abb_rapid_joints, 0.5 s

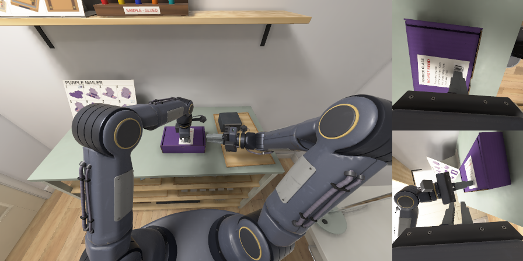R joints -12 17 -34 126 79 69 -52, 420 -119 1006, 40 88 -24, -15 -20 -97, 14. L joints -40 46 -16 81 -8 62 -64, 494 -12 921, 3 0 -100, -99 10 -3, 0. Torso joints 457. Base. Camera 50 -11 1470, 67 -8 -73, -12 -99 0
T_ROB_R: MoveAbsJ [-11.7,16.9,-34.1,125.6,79.5,68.8,-52.0], vmax, fine, tool0;
T_ROB_R: g_MoveTo 14.0;
T_ROB_L: MoveAbsJ [-40.1,46.1,-16.2,81.0,-7.5,62.1,-64.0], vmax, fine, tool0;
T_ROB_L: g_MoveTo 0.0;
Set_torso [457.0];
Set_base [0.0,0.0,0.0];

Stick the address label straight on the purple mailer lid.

T_ROB_R: MoveAbsJ [-11.7,16.8,-34.1,125.6,79.4,68.8,-51.9], vmax, fine, tool0;
T_ROB_L: MoveAbsJ [-40.6,44.5,-15.9,79.0,-7.7,66.1,-63.9], vmax, fine, tool0;
Set_base [0.1,0.0,0.0];
